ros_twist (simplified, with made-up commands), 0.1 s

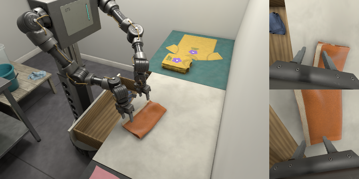R 573 -153 866, 17 -1 -98, 98 -4 17, 58. L 554 73 863, 8 16 -98, 99 -12 6, 56. Base. Camera 1054 -724 1772, -44 60 -67, 82 56 -3

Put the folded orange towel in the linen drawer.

right_twist: {linear: {x: 0.000, y: 0.000, z: 0.000}, angular: {x: 0.00, y: 0.00, z: 0.00}}
right_gripper: {position: 0.058}
left_twist: {linear: {x: 0.083, y: -0.022, z: -0.003}, angular: {x: 0.01, y: 0.08, z: 0.23}}
left_gripper: {position: 0.059}
cmd_vel: {linear: {x: 0.000, y: 0.000}, angular: {z: 0.00}}
